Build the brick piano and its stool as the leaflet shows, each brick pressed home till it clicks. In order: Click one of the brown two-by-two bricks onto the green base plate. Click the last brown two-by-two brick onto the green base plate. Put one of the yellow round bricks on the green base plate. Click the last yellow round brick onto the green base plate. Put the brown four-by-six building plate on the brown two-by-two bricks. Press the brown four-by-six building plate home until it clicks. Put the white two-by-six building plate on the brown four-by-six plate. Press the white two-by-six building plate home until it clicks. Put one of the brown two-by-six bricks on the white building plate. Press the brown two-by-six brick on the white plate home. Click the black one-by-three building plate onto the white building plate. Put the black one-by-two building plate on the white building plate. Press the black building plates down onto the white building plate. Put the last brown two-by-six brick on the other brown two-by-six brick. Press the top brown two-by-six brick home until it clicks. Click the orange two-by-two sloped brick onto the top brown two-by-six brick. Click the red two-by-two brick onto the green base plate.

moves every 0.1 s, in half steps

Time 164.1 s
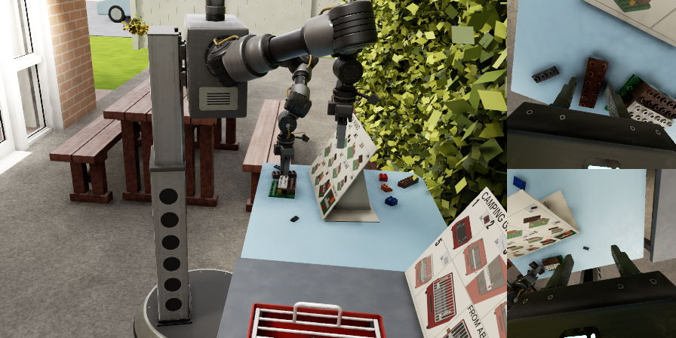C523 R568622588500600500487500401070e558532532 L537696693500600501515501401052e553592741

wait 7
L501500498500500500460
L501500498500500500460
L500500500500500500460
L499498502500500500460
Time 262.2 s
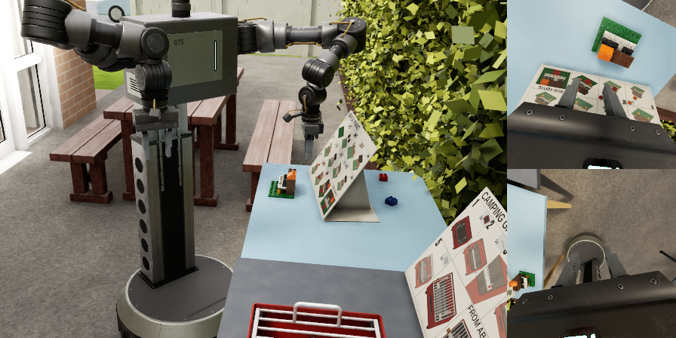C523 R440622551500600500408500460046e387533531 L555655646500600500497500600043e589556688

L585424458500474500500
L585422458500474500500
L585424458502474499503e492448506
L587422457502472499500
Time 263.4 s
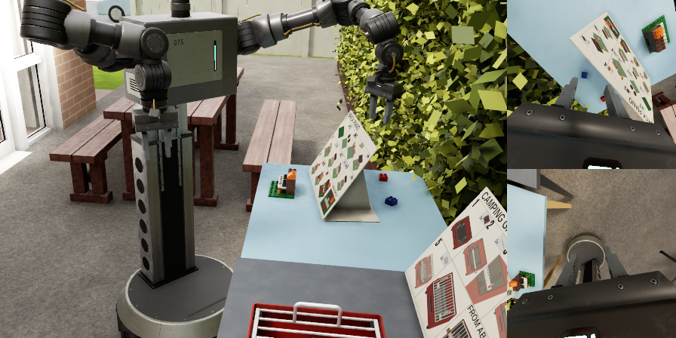C523 R440623551500600500408500460046e387533531 L608617628499600500440499580049e583535683

L561564570500462497500
L545580578499468498500
L534586581500472500500
L529588580500474500503
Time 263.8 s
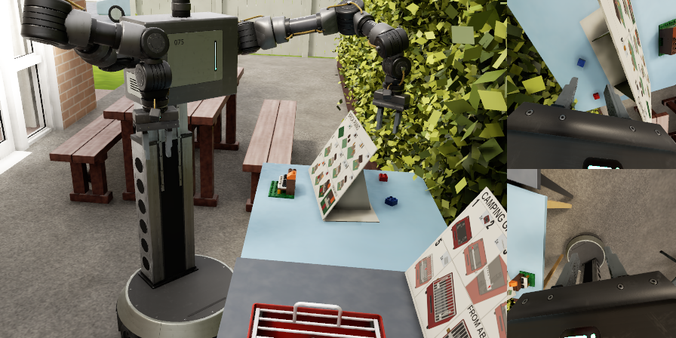C523 R440622551500600500409500460046e387533531 L618632643499600500423500564049e587544693

L529588580500472500500
L527588581500472500500
L529586580499474498500
L530588582500474497500e507564551
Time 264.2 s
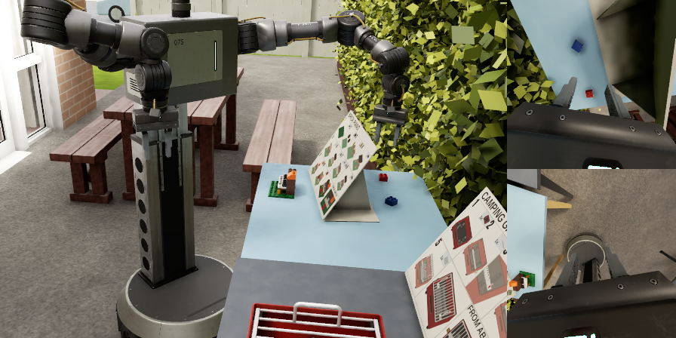C523 R440622551500600500408500460046e387533531 L624649659499600500412499548052e590555703

L529588580500474500500e505568545
L528590583500474500500e501564540
L527590581500474500500e497554531
L529586580499474498500
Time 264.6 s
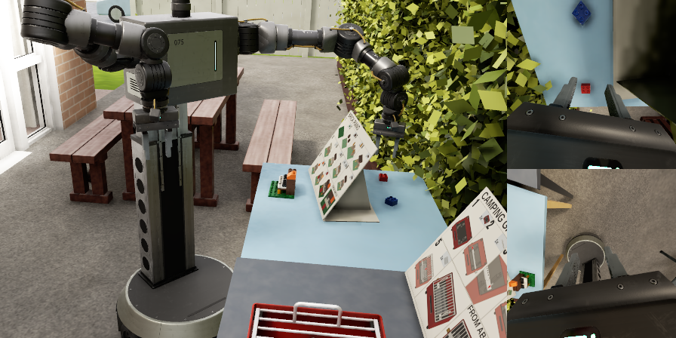C523 R440622551500600500408500460046e387533531 L630667675499600500405499532052e590567711

L528584578499474498500
L526582577499474498500
L522566560500480500500
L516548545502486499500
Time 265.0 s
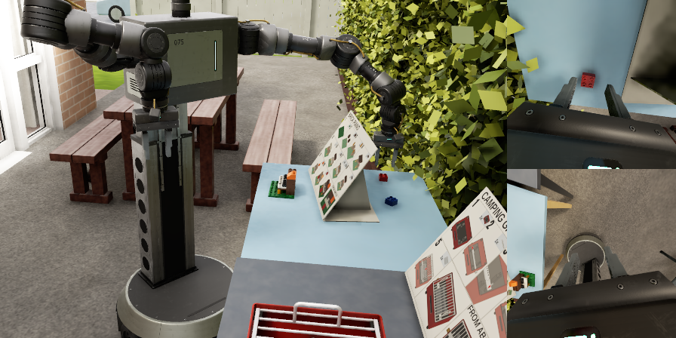C523 R440622551500600500408500460046e387533531 L635683690499600500401499515052e589578713

L508524521
L501508509499496498500
hold
L500498500500500500500
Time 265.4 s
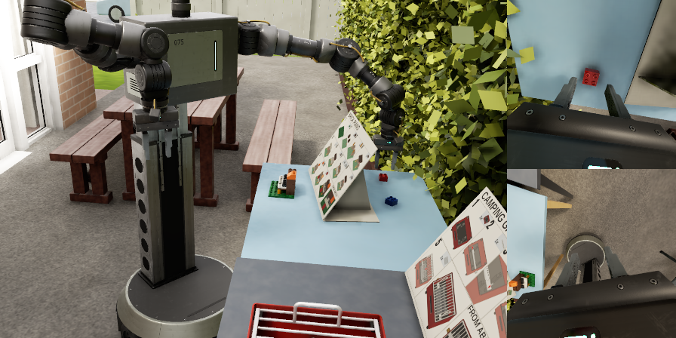C523 R440622551500600500408500460046e387533531 L636686693500600499401500511052e589580713

hold
hold
L500500500
hold
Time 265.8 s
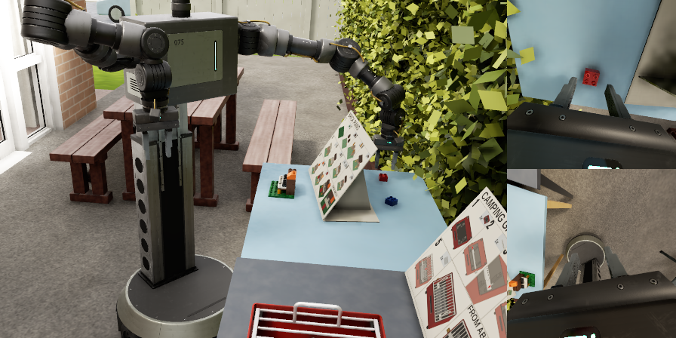C523 R440622551500600500408500460046e387533531 L636686692500600500401500512052e589580713

hold
L501518502
L502534503
L502542503
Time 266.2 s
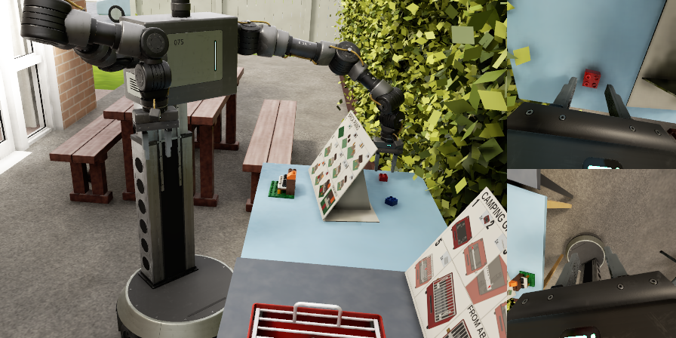C523 R440622551500600500408500460046e387533531 L636690693500600500401500512052e588583711

L503536500
L500532500
L500526500
L500516500
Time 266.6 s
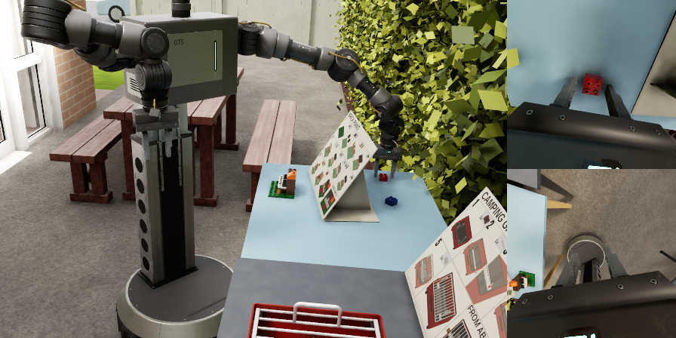C523 R440622551500600500408500460046e387533531 L636696693500600500401500512052e587588708

hold
hold
hold
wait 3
L498500501500500500460
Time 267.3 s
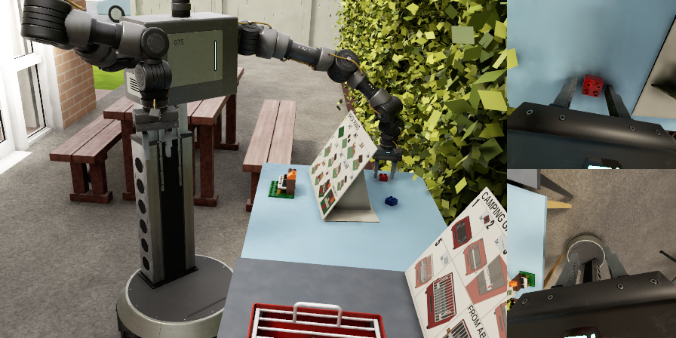C523 R440622551500600500408500460046e387533531 L636697693500600500401500512052e587589707

L498500501500500500460
L500500500500500500460
L500500500500500500465
L500500500
hold
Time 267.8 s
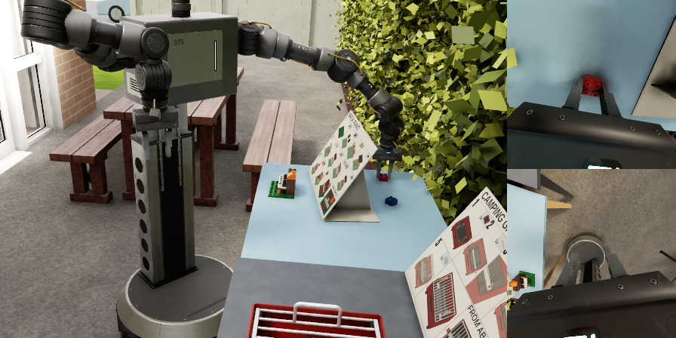C523 R440622551500600500408500460046e387533531 L636697693500600500401500512030e587589707

hold
hold
L499470498
L499440496500502500500
L496424483500508500500
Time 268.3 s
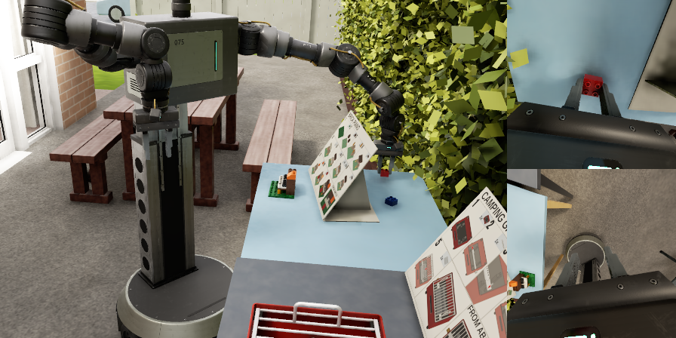C523 R440622551500600500408500460046e387533531 L636690692500600500401500513030e588584710

L489428471500516500500
L483426451500524500500
L482426439501530502500
L479426432501534502500
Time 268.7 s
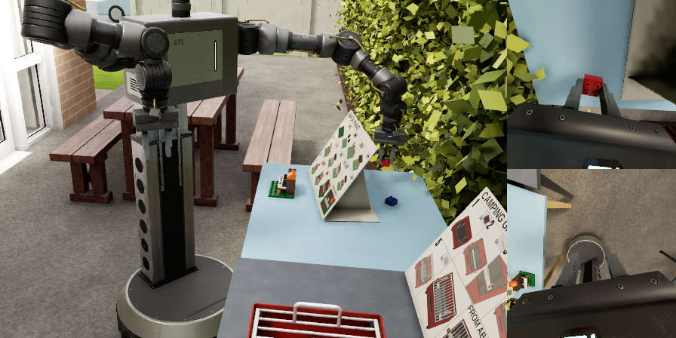C523 R440622551500600500408500460046e387533531 L633675682500600500405500530030e590573713

L476426431501536502500
L474424435500536500500
L475420439500534500500
L473418443500528500500
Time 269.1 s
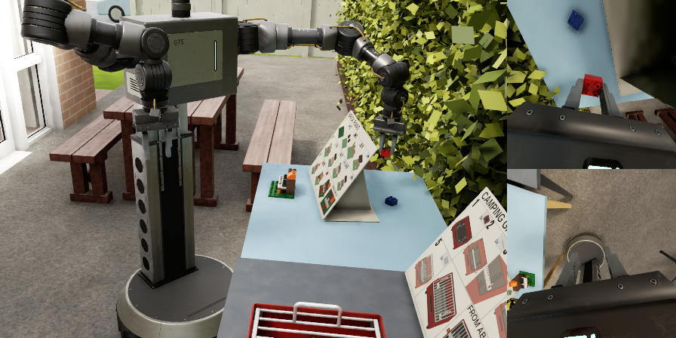C523 R440622551500600500408500460046e387533531 L629660670501600500414501551030e590564710

L470416446501522502500
L467414450501516502500
L468414457501510502500
L468422464498506501500e494450492
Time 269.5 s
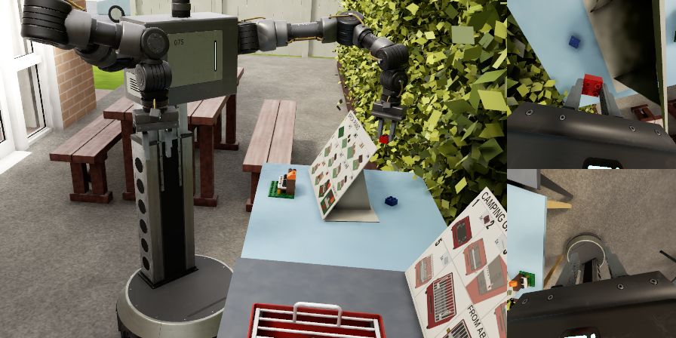C523 R440623551500600500408500460046e387533531 L622643660500600500420500560030e590554708

L469428470498504501500e494456495
L463428472500506500500
L454424469501508502500e491454494
L440430466501510502500e489446491
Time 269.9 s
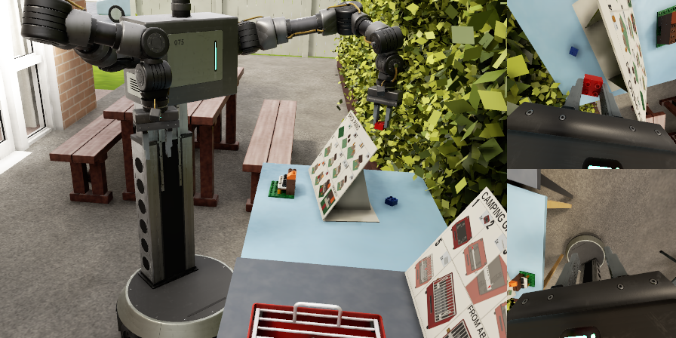C523 R440622551500600500408500460046e387533531 L615628654500600500423500563030e588545707

L427442465501514502500e488452494
L415466469500524500500e489462495
L414488475500532500500e491470494
L423506483501532502500e494482492
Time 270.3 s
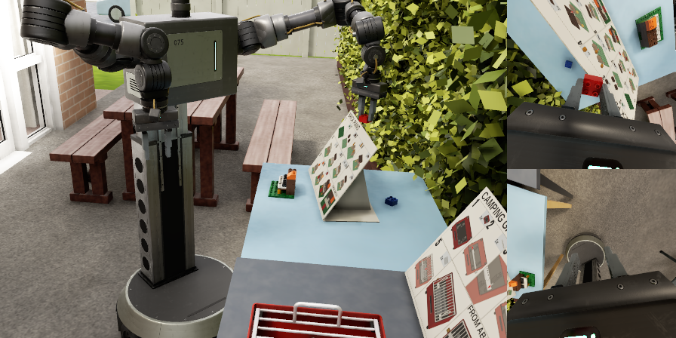C523 R440622551500600500408500460046e387533531 L598622648501600500435500576030e586537706

L435516487500526503500e499496491
L436526489500524503500
L430532488498526501500
L419540488500530500500
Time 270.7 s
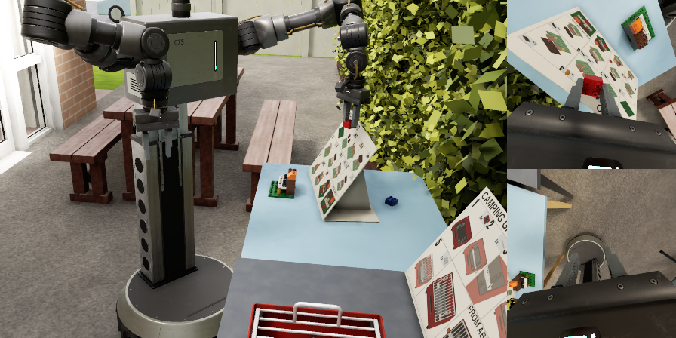C523 R440622551500600500408500460046e387533531 L585628646500600500449500586030e586537704

L413544487500530500500
L410548487500528500500
L412550486500524500500
L416552488498518501500
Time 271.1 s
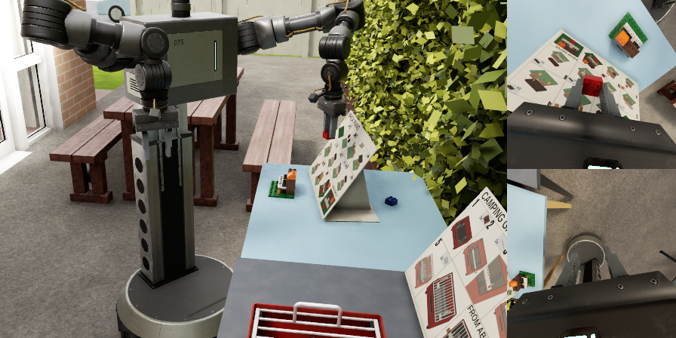C523 R440622551500600500408500460046e387533531 L567638643501600500466500594030e587541695

L422550489500514503500
L433542491500510503500
L444536493500510500500
L441544495500510500500
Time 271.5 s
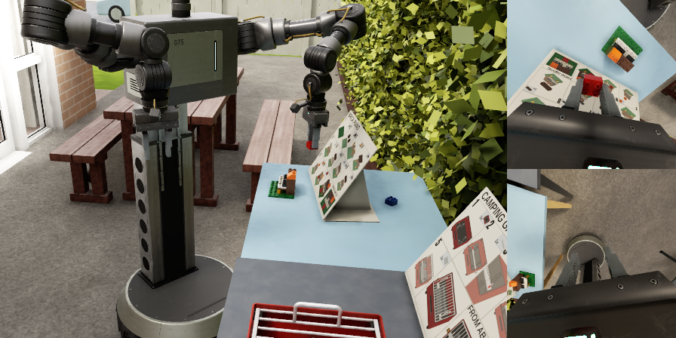C523 R440622551500600500409500460046e387533531 L554646641500600500473500596030e587546685

L431554499500512500500
L425562508500516500500
L426564520500520500500
L432566535500522500500
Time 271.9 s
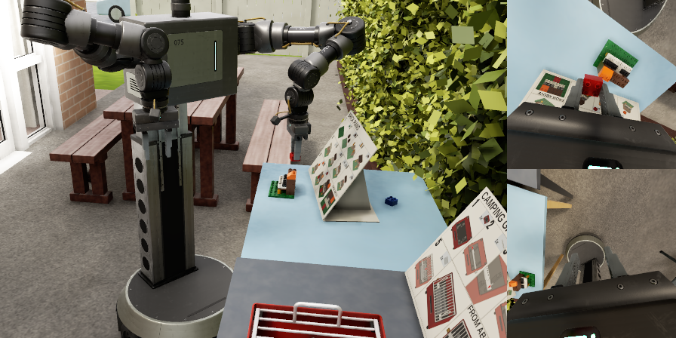C523 R440622551500600500408500460046e387533531 L540658643500600500484500599030e584556672

L438566548498526501500
L446564562498528501500e491570477
L455560568500528500500e495572486
L462556565500526500500e492574496
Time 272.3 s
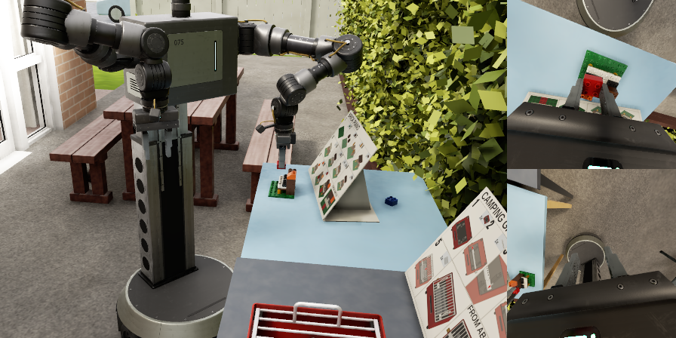C523 R440622551500600500409500460046e387533531 L530671655500600500503500600030e583570666

L468552556500524500500e496582512
L478550542500516500500e496582525
L486548529500508500500e499570530
L494548516e498552526
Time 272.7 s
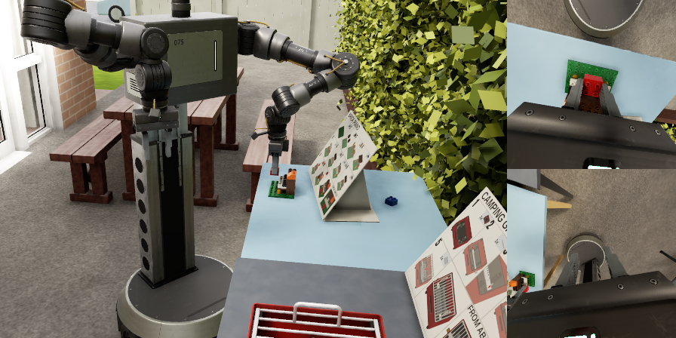C523 R440622551500600500408500460046e387533531 L525681663500600500513500599030e582586670

L497542507e498540521
L498526501e498524514
hold
hold
